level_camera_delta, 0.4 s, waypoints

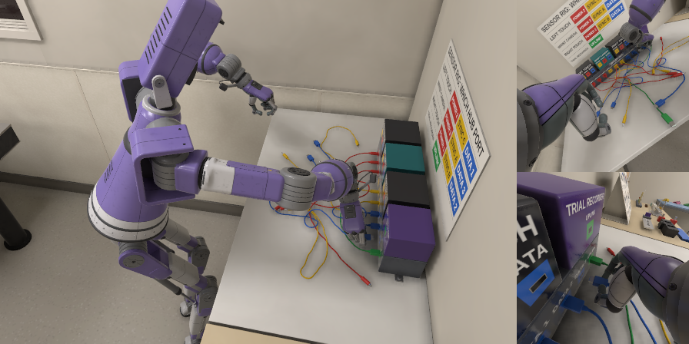R 308 1016 745, 38 92 -8, -20 0 -98, 5, tips 18 33 107, 18 60 109, 7 45 62, -10 43 56. L 3 852 1195, 17 98 -7, -92 19 33, 7, tips 17 -31 106, 18 -63 108, 6 -43 74, -10 -40 66. Base. Camera 1041, -2 69 72, 100 3 0

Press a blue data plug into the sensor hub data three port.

R509501498497507506495t502523485i505476483m500500500r500499500 L500500500t500500500i500500500m500500500r500500500
